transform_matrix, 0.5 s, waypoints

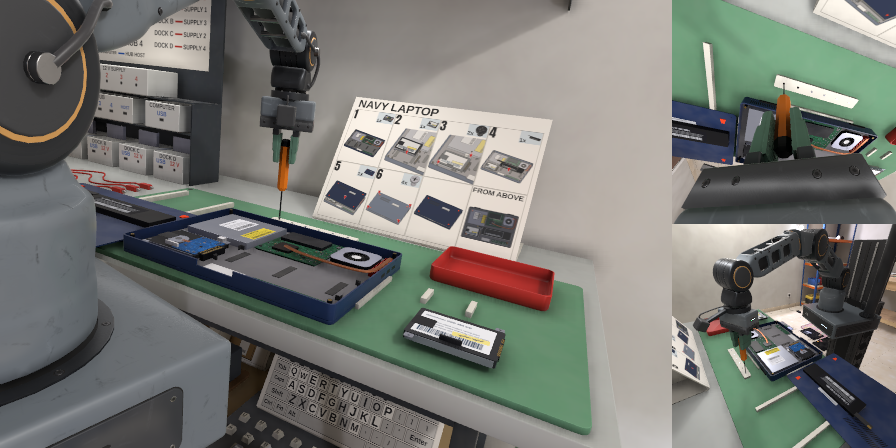R 608 275 142, 0 1 -100, 62 -78 0, 18. Base. Camera -6 -317 257, 78 57 -27, 62 -78 12
matrix: 0.781 0.625 0.005 0.608 0.625 -0.781 0.006 0.275 0.007 -0.002 -1.000 0.142; gripper: 0.018
base: 0.000 0.000 0.000

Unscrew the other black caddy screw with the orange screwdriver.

matrix: 0.778 0.629 0.006 0.608 0.629 -0.778 0.006 0.275 0.009 -0.001 -1.000 0.150; gripper: 0.009
